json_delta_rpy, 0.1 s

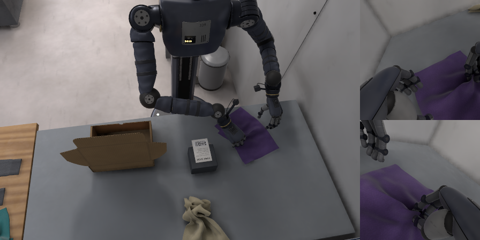R 478 186 18, 0 27 -96, 84 52 14, 0, tips 20 47 121, 27 59 126, 4 52 124, -12 49 121, -27 52 109. L 420 319 73, 13 -24 -96, -95 -30 -6, 52, tips 15 -13 124, 21 -81 125, 4 -80 125, -12 -80 122, -28 -83 109. Base. Camera 986 -212 1196, -49 9 -87, 14 99 3

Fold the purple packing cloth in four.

{"right": {"position": {"x": 0.1, "y": -0.4, "z": 0.6}, "rotation": {"roll": 1.3, "pitch": 0.0, "yaw": 0.4}}, "left": {"position": {"x": 0.0, "y": -1.6, "z": -4.0}, "rotation": {"roll": 1.5, "pitch": 1.2, "yaw": 0.7}, "grip": 0.54}}
